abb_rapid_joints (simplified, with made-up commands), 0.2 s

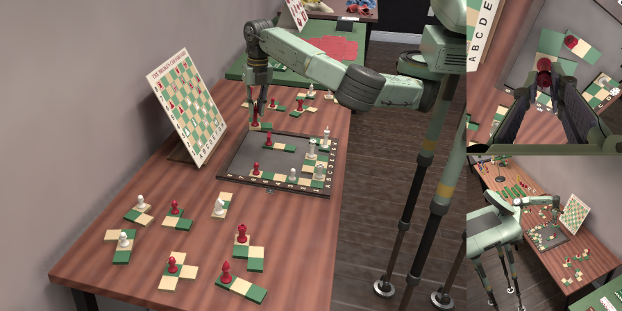R joints -62 106 78 102 72 98 20, 701 73 175, 0 1 -100, -89 -46 0, 17. Torso joints 617. Base. Camera 512 1240 731, 19 -83 -53, -97 -22 1
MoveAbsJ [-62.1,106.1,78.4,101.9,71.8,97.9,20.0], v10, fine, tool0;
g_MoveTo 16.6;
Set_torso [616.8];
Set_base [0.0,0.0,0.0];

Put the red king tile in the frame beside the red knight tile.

MoveAbsJ [-53.9,105.6,79.5,99.6,72.6,97.2,24.3], v400, fine, tool0;
g_MoveTo 0.1;
Set_base [-0.3,0.1,0.0];
